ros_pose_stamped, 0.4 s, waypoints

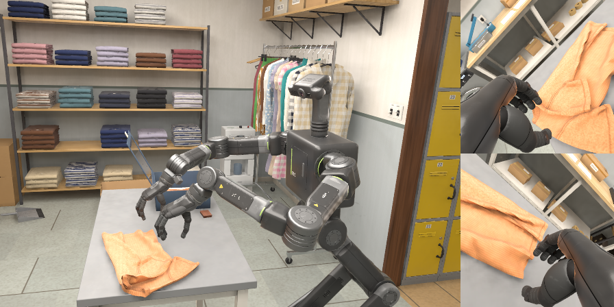R 633 -119 77, 0 0 -100, 100 10 0, 53, tips 15 13 124, 21 80 126, 4 81 125, -12 81 122, -28 83 109. L 579 200 153, 5 -1 -100, -98 20 -5, 42, tips 15 -18 124, 21 -75 125, 4 -76 126, -13 -76 122, -27 -78 109. Base. Camera 683 1308 713, -23 -94 -26, -97 23 4
right_pose: {position: {x: 0.6331, y: -0.1191, z: 0.0775}, orientation: {x: 0.671, y: 0.741, z: 0.000, w: 0.001}}
right_gripper: {position: 0.0526}
right_thumb: {thumb_x: 0.0146, thumb_y: 0.0129, thumb_z: 0.1244}
right_index: {index_x: 0.0211, index_y: 0.0802, index_z: 0.1257}
right_middle: {middle_x: 0.0036, middle_y: 0.0808, middle_z: 0.1254}
right_ring: {ring_x: -0.0121, ring_y: 0.0810, ring_z: 0.1217}
right_little: {little_x: -0.0279, little_y: 0.0830, little_z: 0.1093}
left_pose: {position: {x: 0.5786, y: 0.1995, z: 0.1528}, orientation: {x: -0.632, y: 0.774, z: -0.018, w: 0.015}}
left_gripper: {position: 0.0424}
left_thumb: {thumb_x: 0.0155, thumb_y: -0.0181, thumb_z: 0.1241}
left_index: {index_x: 0.0210, index_y: -0.0754, index_z: 0.1250}
left_middle: {middle_x: 0.0044, middle_y: -0.0756, middle_z: 0.1255}
left_ring: {ring_x: -0.0125, ring_y: -0.0755, ring_z: 0.1218}
left_little: {little_x: -0.0274, little_y: -0.0776, little_z: 0.1090}
base: {forward: 0.0000, left: 0.0000, turn_left: 0.000}

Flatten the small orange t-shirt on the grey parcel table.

right_pose: {position: {x: 0.6355, y: -0.1170, z: 0.0696}, orientation: {x: 0.665, y: 0.747, z: 0.000, w: 0.001}}
right_gripper: {position: 0.0387}
right_thumb: {thumb_x: 0.0147, thumb_y: 0.0196, thumb_z: 0.1244}
right_index: {index_x: 0.0211, index_y: 0.0711, index_z: 0.1258}
right_middle: {middle_x: 0.0037, middle_y: 0.0726, middle_z: 0.1254}
right_ring: {ring_x: -0.0121, ring_y: 0.0729, ring_z: 0.1218}
right_little: {little_x: -0.0279, little_y: 0.0747, little_z: 0.1093}
left_pose: {position: {x: 0.5969, y: 0.2158, z: 0.1372}, orientation: {x: -0.657, y: 0.754, z: -0.014, w: 0.011}}
left_gripper: {position: 0.0296}
left_thumb: {thumb_x: 0.0155, thumb_y: -0.0304, thumb_z: 0.1231}
left_index: {index_x: 0.0210, index_y: -0.0690, index_z: 0.1250}
left_middle: {middle_x: 0.0044, middle_y: -0.0704, middle_z: 0.1248}
left_ring: {ring_x: -0.0125, ring_y: -0.0715, ring_z: 0.1218}
left_little: {little_x: -0.0274, little_y: -0.0736, little_z: 0.1090}
base: {forward: 0.0000, left: -0.0001, turn_left: 0.000}
